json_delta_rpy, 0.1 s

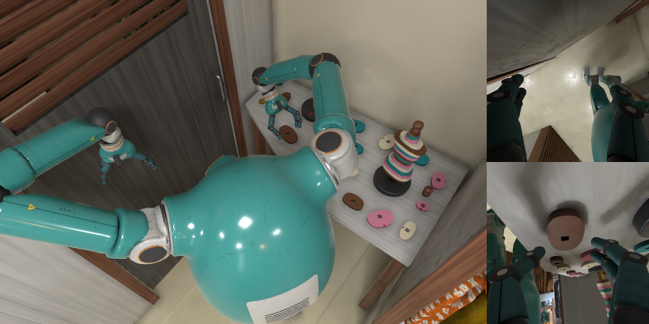R 407 -290 37, -57 -21 -80, 20 -97 11, 70, tips 0 -44 145, 12 43 147, -12 43 147. L 278 282 285, 7 7 -100, -8 -99 -8, 126, tips 0 75 145, 12 -74 147, -12 -74 147. Base. Camera -387 74 1113, 55 -11 -82, -34 -93 -10

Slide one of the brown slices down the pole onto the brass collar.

{"right": {"position": {"x": -0.1, "y": 0.0, "z": -5.0}, "grip": 0.48, "thumb": {"thumb_x": 0.0, "thumb_y": 6.0, "thumb_z": 0.0}, "index": {"index_x": 0.0, "index_y": -6.0, "index_z": 0.0}, "middle": {"middle_x": 0.0, "middle_y": -5.8, "middle_z": 0.0}}}
